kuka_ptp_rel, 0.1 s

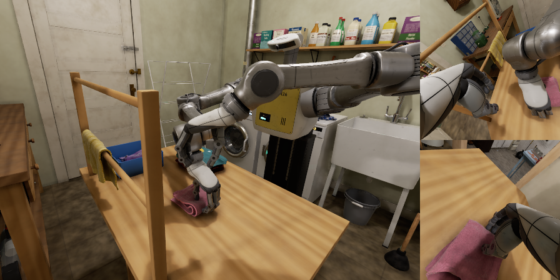R joints 79 20 -70 75 94 -68 -35, 654 94 825, 4 -20 -98, -18 96 -21, 36, tips 14 25 134, 25 77 135, 6 77 135, -11 77 132. L joints 98 63 -89 94 109 -41 -3, 739 174 1034, 5 -6 -100, -64 77 -8, 34, tips 14 -25 134, 25 -76 135, 6 -76 136, -12 -77 131. Torso joints 636. Base. Camera 1026 521 1252, -63 -69 -34, -75 66 4

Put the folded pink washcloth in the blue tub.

R: PTP_REL {A1 -0.02, A2 -0.19, A3 0.02, A4 -0.37, A5 0.01, A6 -0.01, A7 -0.22}
R: GRIP(35.7)
L: GRIP(34.2)
